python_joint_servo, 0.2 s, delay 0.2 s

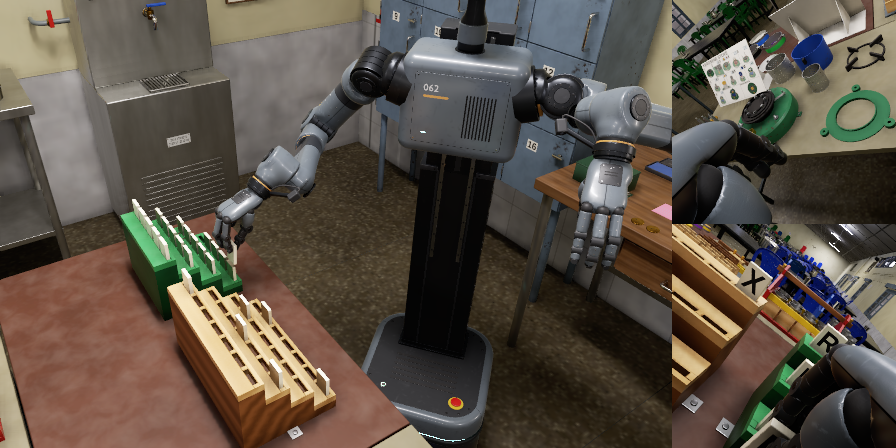R joints -26 39 1 128 -4 -64 59, 443 -450 135, 20 -13 -97, 78 -57 24, 2, tips 16 36 123, 24 55 124, 6 54 124, -13 42 57. L joints 27 82 -7 133 69 -84 51, 519 277 380, 0 0 -100, -100 0 0, 96, tips 17 13 122, 29 -106 123, 6 -107 125, -18 -107 121. Torso joints 712. Camera 1431 130 954, -79 -26 -56, -32 95 1
right.servo_j([-0.458, 0.675, 0.026, 2.232, -0.074, -1.120, 1.023])
right.gripper.move(0.002)
right.move_thumb(0.016, 0.036, 0.123)
right.move_index(0.024, 0.055, 0.124)
right.move_middle(0.006, 0.054, 0.124)
right.move_ring(-0.013, 0.042, 0.057)
left.servo_j([0.465, 1.432, -0.121, 2.314, 1.212, -1.471, 0.890])
left.gripper.move(0.096)
left.move_thumb(0.017, 0.013, 0.122)
left.move_index(0.029, -0.106, 0.123)
left.move_middle(0.006, -0.107, 0.125)
left.move_ring(-0.018, -0.107, 0.121)
torso.move(0.712)

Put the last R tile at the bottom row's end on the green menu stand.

right.servo_j([-0.706, 0.713, 0.280, 2.239, 0.151, -0.907, 0.907])
right.gripper.move(0.000)
right.move_thumb(0.022, 0.073, 0.104)
right.move_index(0.022, 0.036, 0.115)
right.move_middle(0.006, 0.039, 0.115)
right.move_ring(-0.013, 0.041, 0.057)
left.servo_j([0.467, 1.432, -0.122, 2.314, 1.212, -1.472, 0.891])
